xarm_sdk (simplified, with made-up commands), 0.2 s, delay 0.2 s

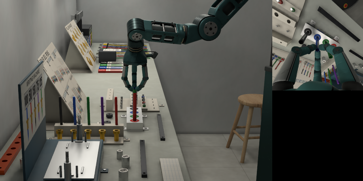R 275 447 135, 0 1 -100, -90 43 1, 8, tips 0 -13 152, 11 6 151, -10 6 152. Base. Camera -1227 1226 564, 86 -45 -25, -46 -89 1
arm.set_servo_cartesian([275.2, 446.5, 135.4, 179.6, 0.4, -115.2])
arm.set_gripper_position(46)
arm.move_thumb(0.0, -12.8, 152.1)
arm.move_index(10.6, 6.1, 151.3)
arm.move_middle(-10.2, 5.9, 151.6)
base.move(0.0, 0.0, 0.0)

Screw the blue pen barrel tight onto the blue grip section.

arm.set_servo_cartesian([276.0, 446.6, 136.2, 179.8, 0.0, -158.8])
arm.set_gripper_position(0)
arm.move_thumb(0.0, -4.9, 149.1)
arm.move_index(4.8, 1.9, 148.3)
arm.move_middle(-3.0, 1.0, 147.4)
base.move(0.2, 0.0, 0.0)
